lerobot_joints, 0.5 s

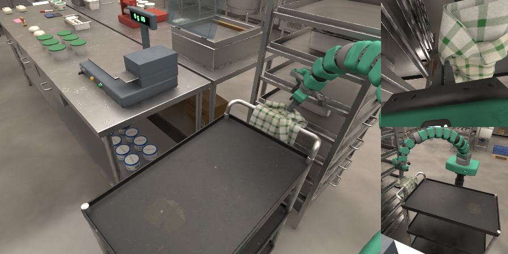R joints 20 19 17 13 -3 18 -54, 613 -444 942, 34 -1 -94, -6 100 -4, 4. Torso joints 358. Camera 213 500 1578, 59 -51 -63, -65 -76 0
{"j1.pos": 19.8, "j2.pos": 19.3, "j3.pos": 17.3, "j4.pos": 12.6, "j5.pos": -3.3, "j6.pos": 18.0, "j7.pos": -54.2, "grip.pos": 4, "t1.pos": 358.3}

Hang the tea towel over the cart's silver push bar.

{"j1.pos": 19.4, "j2.pos": 19.7, "j3.pos": 17.6, "j4.pos": 13.6, "j5.pos": -3.0, "j6.pos": 16.1, "j7.pos": -54.8, "grip.pos": 5, "t1.pos": 358.4}
